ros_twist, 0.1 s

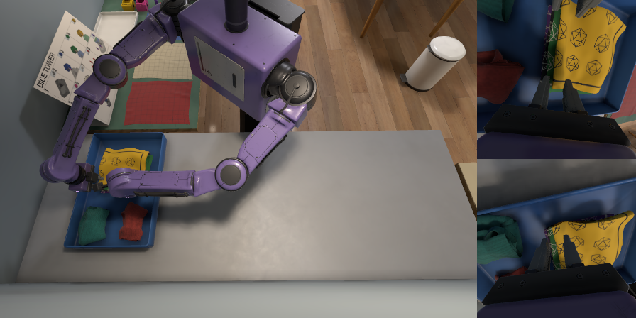R 647 -183 852, -11 -5 -99, -74 -67 12, 28. L 558 -83 851, -6 -39 -92, -73 -61 30, 28. Base. Camera 519 434 1757, -30 -29 -91, -67 75 -1

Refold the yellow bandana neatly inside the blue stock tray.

right_twist: {linear: {x: 0.030, y: 0.027, z: 0.072}, angular: {x: 0.15, y: -0.27, z: 0.00}}
right_gripper: {position: 0.031}
left_twist: {linear: {x: 0.038, y: 0.037, z: 0.065}, angular: {x: 0.25, y: -0.36, z: 0.00}}
left_gripper: {position: 0.028}
cmd_vel: {linear: {x: 0.000, y: 0.000}, angular: {z: 0.00}}
